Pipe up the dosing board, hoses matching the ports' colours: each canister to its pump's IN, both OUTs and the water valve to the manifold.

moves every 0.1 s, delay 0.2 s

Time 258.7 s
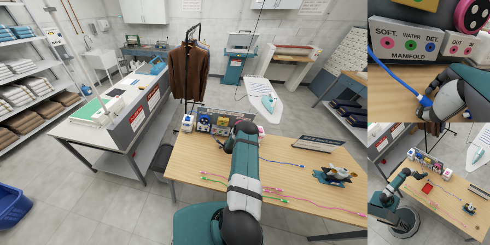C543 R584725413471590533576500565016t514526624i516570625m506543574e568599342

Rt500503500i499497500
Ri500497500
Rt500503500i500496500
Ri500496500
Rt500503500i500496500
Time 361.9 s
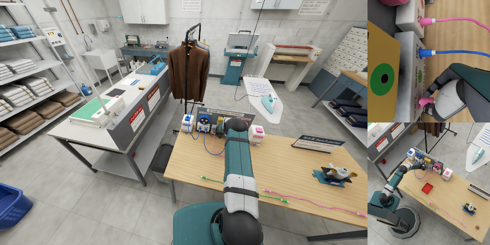C543 R572709440472550582554579471001t504536622i516558625m507545562e557597345

R500501501t512520493i504477490
R501501501t511519494i504478491
R500501500500500500500
hold
hold
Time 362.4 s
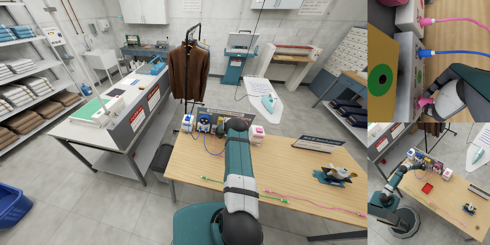C543 R573709440472549582554579471002t505535622i516557626m507545562e557597345

hold
R500501500
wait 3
R500501501t507515496i503485494
R501501502t502504499i501496499
R500500502t500499500i500501500
R499500501501500500500t501496500i499503500
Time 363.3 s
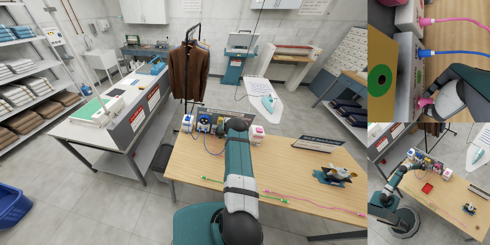C543 R573709440472549582554579471003t504534623i516558626m507545562e557597345

R498502498503501500500t502495500i499506499m500500501
R497505493505501500500t506491501i499509499m500500502
R495506489507502500500t507495501m500498507
R495505488507502500500t507498501i500504500m500497507
R495504489506502500500t505501501m499499507
